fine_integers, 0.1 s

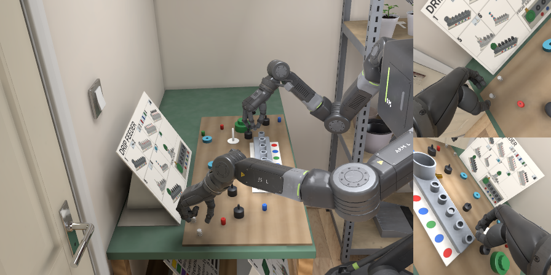R 449 -307 102, 1 0 -100, 91 41 1, 5, tips 16 35 124, 24 52 125, 7 57 125, -10 42 57, -22 42 51. L 649 169 73, 0 0 -100, -95 31 0, 37, tips 15 -21 124, 24 -73 125, 6 -73 126, -10 -40 66, -22 -39 59. Base. Camera 565 1095 843, 4 -87 -49, -100 -1 -7
44890,-30703,10166,16990,26316,108,458,1555,3478,12366,2360,5170,12535,669,5703,12545,-1018,4157,5655,-2172,4152,5146,64896,16897,7331,-18498,25362,33,3721,1500,-2101,12416,2373,-7310,12502,610,-7332,12553,-959,-4029,6551,-2158,-3942,5904,0,0,0

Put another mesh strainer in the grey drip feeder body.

42557,-30677,9818,17454,26117,73,0,1633,4797,11913,2202,4632,12324,603,4815,12144,-1027,4265,5598,-2108,4073,5211,64907,16887,7324,-18496,25361,30,3712,1521,-2035,12412,2370,-7317,12499,607,-7326,12556,-964,-4021,6515,-2134,-3936,5846,-2,15,5
